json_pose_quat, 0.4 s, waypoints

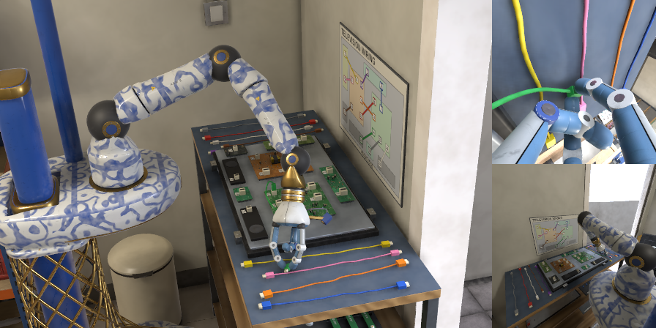R 440 -359 17, -25 -54 -81, -49 -64 58, 19, tips 0 28 102, 12 3 148, -12 4 149. Base. Camera 122 -1669 1053, 15 86 -49, 98 -21 -6
{"arm": {"position": [0.440, -0.359, 0.017], "rotation": [0.309, 0.906, -0.286, -0.040], "gripper": 0.019, "thumb": [0.000, 0.028, 0.102], "index": [0.012, 0.003, 0.148], "middle": [-0.012, 0.004, 0.149]}, "base": [0.000, 0.000, 0.000]}

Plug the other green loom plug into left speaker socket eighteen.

{"arm": {"position": [0.440, -0.359, 0.042], "gripper": 0.000, "index": [-0.001, 0.001, 0.143], "middle": [0.000, -0.001, 0.143]}}
